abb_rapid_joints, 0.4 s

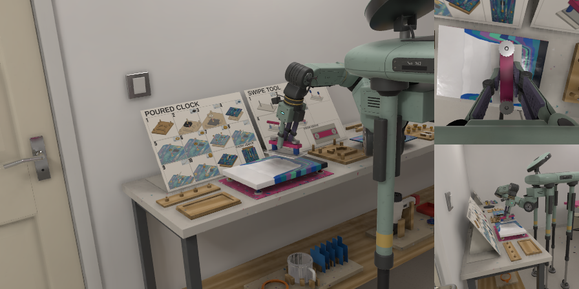R joints 42 109 -54 138 -70 99 94, 509 158 120, 32 5 -94, 14 -99 0, 23. Torso joints 580. Base. Camera -660 1100 539, 83 -48 -26, -52 -85 -9
MoveAbsJ [42.4,109.0,-54.4,138.1,-70.0,98.8,93.8], vmax, fine, tool0;
g_MoveTo 22.7;
Set_torso [580.2];
Set_base [0.0,0.0,0.0];

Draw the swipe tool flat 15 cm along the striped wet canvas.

MoveAbsJ [34.0,109.0,-54.4,133.5,-70.6,96.6,81.4], vmax, fine, tool0;
g_MoveTo 0.0;
